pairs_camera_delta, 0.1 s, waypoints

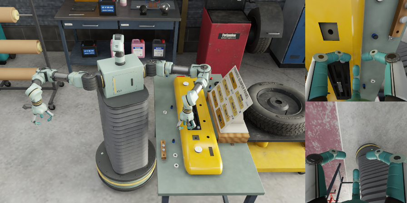R -721 125 1763, -2 76 65, 49 -56 67, 54, tips 0 -35 136, 30 17 136, -30 17 136. L 214 172 1773, -2 76 65, -85 33 -41, 29, tips 0 23 132, 19 -11 132, -19 -11 132. Base. Camera 1382, 2 -76 -65

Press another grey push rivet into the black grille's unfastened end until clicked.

R: position x=+0 y=+1 z=+0 rotation rx=-0.2 ry=+0.3 rz=+0.4 grip=-1 thumb thumb_x=+0 thumb_y=-1 thumb_z=+0 index index_x=+0 index_y=+0 index_z=+0 middle middle_x=+0 middle_y=+0 middle_z=+0 | L: position x=-72 y=+33 z=-34 rotation rx=-0.1 ry=+0.2 rz=+0.3 grip=+4 thumb thumb_x=+0 thumb_y=+2 thumb_z=+0 index index_x=+2 index_y=-1 index_z=+0 middle middle_x=-2 middle_y=-2 middle_z=+0 | base forward=+0 left=+0 turn_left=+0.0
